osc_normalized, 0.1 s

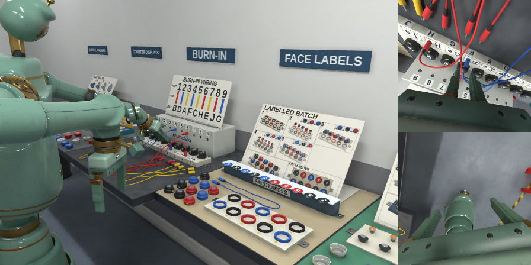R 284 -369 157, -1 0 -100, -54 -84 0, 110. L 588 262 90, 67 24 -70, -47 87 -14, 21. Base. Camera 228 -1131 528, 34 90 -28, 93 -36 -1

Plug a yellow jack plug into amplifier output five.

[0.000, 0.000, 0.000, 0.000, 0.000, 0.000, -1.00, 0.005, -0.042, 0.096, -0.211, -0.072, 0.225, 0.63, 0.000, 0.000, 0.000]
